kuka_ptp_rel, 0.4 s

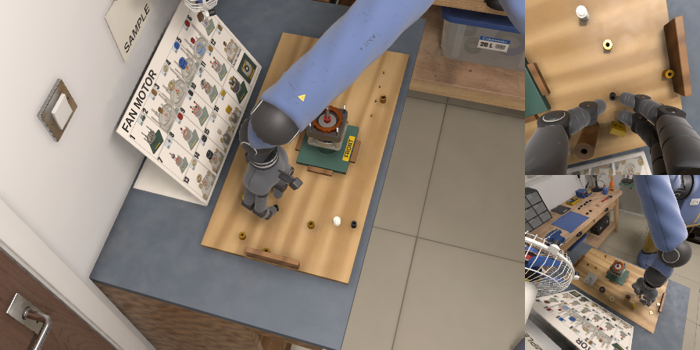R joints -35 133 7 97 -50 29 95, 711 -639 60, 0 0 -100, 87 49 0, 19, tips 0 -21 177, 15 20 178, -15 20 178. Torso joints 572. Base. Camera 863 11 1330, -11 -49 -87, -92 37 -10

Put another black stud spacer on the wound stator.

PTP_REL {A1 -1.91, A2 -0.55, A3 0.42, A4 -0.12, A5 1.04, A6 -1.33, A7 0.33}
